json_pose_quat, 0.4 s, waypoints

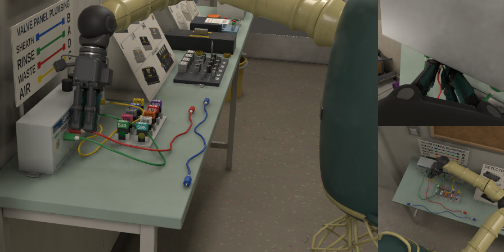R 730 114 75, 0 45 -90, 0 -90 -45, 13. Camera 295 1387 628, 14 -91 -38, -99 -17 4
{"arm": {"position": [0.730, 0.114, 0.075], "rotation": [0.229, -0.973, 0.002, 0.000], "gripper": 0.013}}

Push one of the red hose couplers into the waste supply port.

{"arm": {"position": [0.730, 0.113, 0.076], "rotation": [0.229, -0.973, -0.001, 0.000], "gripper": 0.024}}
